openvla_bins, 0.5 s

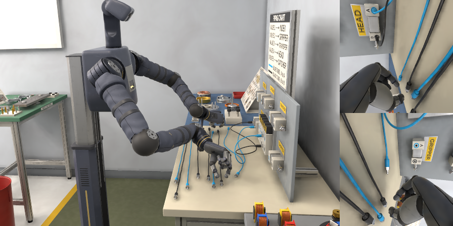R 201 239 1285, -4 82 -57, 99 -6 -16, 8, tips 15 31 124, 15 63 125, 6 43 74, -10 40 66, -21 39 59. L 269 75 1892, 15 42 90, -99 7 13, 8, tips 15 -31 124, 15 -64 126, 6 -43 74, -10 -40 66, -21 -39 59. Base. Camera 604, -3 -97 -26

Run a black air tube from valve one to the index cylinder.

129 142 131 126 125 126 20 128 128 128 128 128 128 128 128 128 128 128 128 128 128 128 131 143 132 128 120 126 21 128 128 128 128 128 128 128 128 128 128 128 128 128 128 128 128 128 128
